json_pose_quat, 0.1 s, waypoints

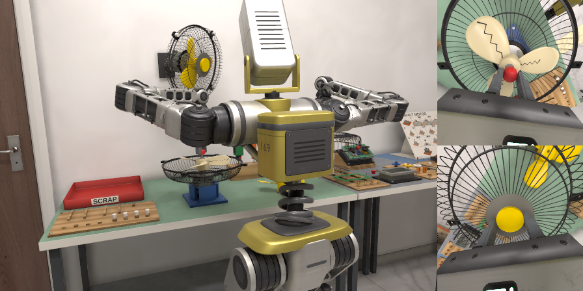R 327 -435 237, 0 0 -100, 65 76 0, 54. L 410 93 203, 0 0 -100, -58 81 0, 29. Base. Camera -714 473 407, 92 -37 -16, -38 -92 -4
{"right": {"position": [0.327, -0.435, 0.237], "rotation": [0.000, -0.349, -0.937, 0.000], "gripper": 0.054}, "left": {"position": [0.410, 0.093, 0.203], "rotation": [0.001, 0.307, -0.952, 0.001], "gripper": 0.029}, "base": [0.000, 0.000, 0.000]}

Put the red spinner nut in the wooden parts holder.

{"right": {"position": [0.327, -0.434, 0.238], "rotation": [-0.001, -0.350, -0.937, 0.001], "gripper": 0.044}, "left": {"position": [0.407, 0.122, 0.214], "rotation": [0.001, 0.218, -0.976, -0.001], "gripper": 0.000}}
